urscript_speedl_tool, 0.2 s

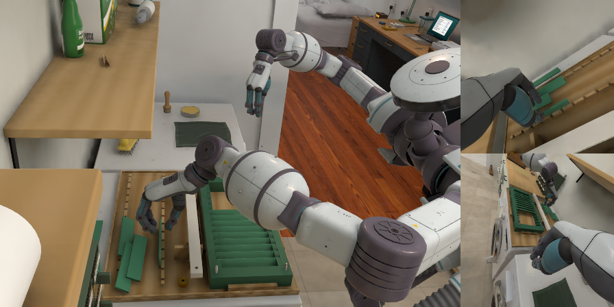R 137 635 1488, 0 100 0, -47 0 -88, 0, tips 22 51 153, 33 64 154, 9 63 154. L -128 735 946, -8 100 -1, 99 8 12, 19, tips 22 -37 153, 30 -76 155, 6 -77 155. Base. Camera 825, 3 48 88, 100 -7 0

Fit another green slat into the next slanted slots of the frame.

speedl(in_tool([0.000, 0.000, 0.000, 0.00, 0.00, 0.00]), a=5) # right
rq_move(255) # right
set_thumb([0.000, 0.000, 0.000]) # right
set_index([0.000, 0.000, 0.000]) # right
set_middle([0.000, 0.000, 0.000]) # right
speedl(in_tool([0.001, 0.001, 0.010, 0.00, 0.00, 0.00]), a=5) # left
rq_move(220) # left
set_thumb([0.001, -0.006, 0.000]) # left
set_index([0.000, 0.000, 0.000]) # left
set_middle([0.000, 0.005, -0.001]) # left
set_base([0.000, 0.000, 0.00])
